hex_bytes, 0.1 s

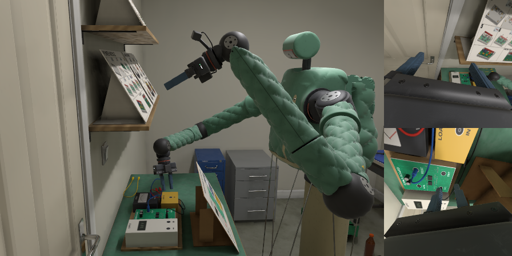R -121 634 1431, 15 94 -32, 89 1 46, 30. L -57 71 938, -85 50 15, 15 -4 99, 110. Base. Camera 793, 0 22 98, 100 0 0

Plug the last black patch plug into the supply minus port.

89F8717E57BE8BC6FFC1F800800800800800800000800800800
